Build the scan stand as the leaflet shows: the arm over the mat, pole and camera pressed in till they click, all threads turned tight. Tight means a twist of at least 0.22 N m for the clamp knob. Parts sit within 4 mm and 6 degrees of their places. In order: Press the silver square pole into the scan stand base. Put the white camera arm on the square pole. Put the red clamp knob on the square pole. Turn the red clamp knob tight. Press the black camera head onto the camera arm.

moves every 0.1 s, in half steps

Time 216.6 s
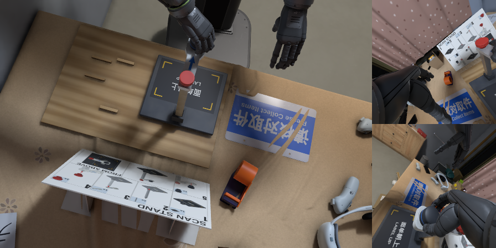C571 R527709374501600500582499442038t513515605i518566605m503564606r489558602l477560591e456650438 L572692362500600500509500600081t513510603i518411604m503410605r489410602l476412586e646632408

Rt500498500i500502500m500502500r500503500l500503500
Rt500492500i500506500m500506500r500509500l500509500
Rt500488500i500511500m500511500r500515500l500512501
Rl500513500
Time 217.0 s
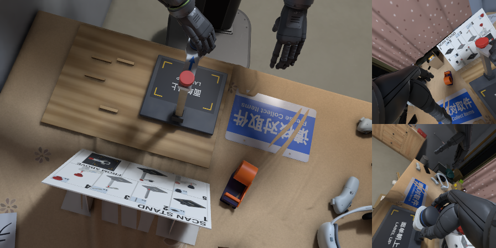C571 R527709374501600500582499442055t513506605i518575606m503573606r489570602l477572592e456650438 L572692362500600500509500600081t513510603i518411604m503410605r489410602l476412586e646632408

Rt499495500i500504500m500504500r500508500
Ri499499500l500503499
Rr500502500
Rt500501500
hold
R502496502
R502488504
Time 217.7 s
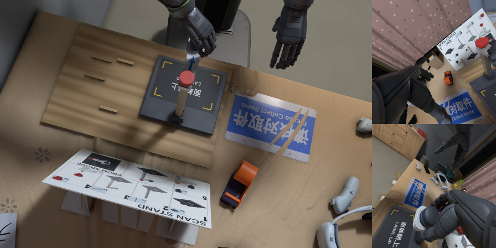C571 R527709374501600500582499442059t513503605i517575605m503575606r489576602l477576591e456650438 L572692362500600500509500600081t513510603i518411604m503410605r489410602l476412586e646632408

R500474510
R492450522
R484430538
R473420560502500500500
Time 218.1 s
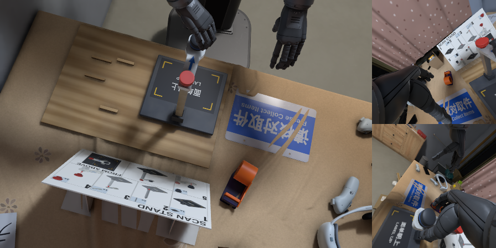C571 R526702377501600500582499442059t513503605i517575605m503575606r489576602l477576591e453647442 L572692362500600500509500600081t513510603i518411604m503410605r489410602l476412586e646632408

R465424576
R463434578
R467450572
R475466556e479496550
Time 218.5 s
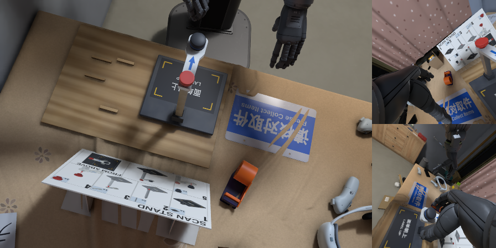C571 R520691389501600500581499442059t513503605i517575605m503575606r489576602l477576591e446646454 L572692362500600500509500600081t513510603i518411604m503410605r489410602l476412586e646632408

R483480540
R492490524
hold
R500498506
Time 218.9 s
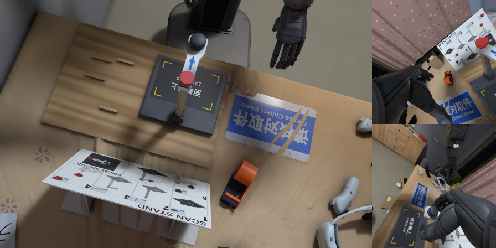C571 R517687395501600501582500442059t513503605i517575605m503575606r489576602l477576591e444646460 L572692362500600500509500600081t513510603i518411604m503410605r489410602l476412586e646632408

hold
hold
hold
hold
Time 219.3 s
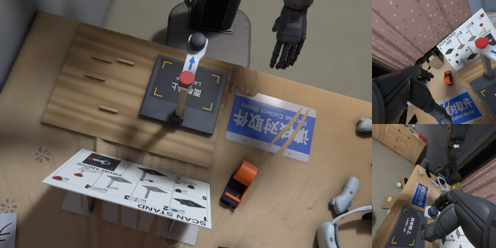C571 R517687395501600501582500442059t513503605i517575605m503575606r489576602l477576591e444646460 L572692362500600500509500600081t513510603i518411604m503410605r489410602l476412586e646632408

hold
hold
hold
hold
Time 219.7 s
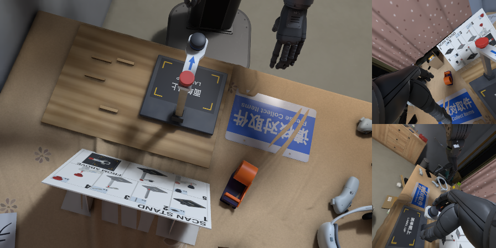C571 R517687395501600501582500442059t513503605i517575605m503575606r489576602l477576591e444646460 L572692362500600500509500600081t513510603i518411604m503410605r489410602l476412586e646632408

done
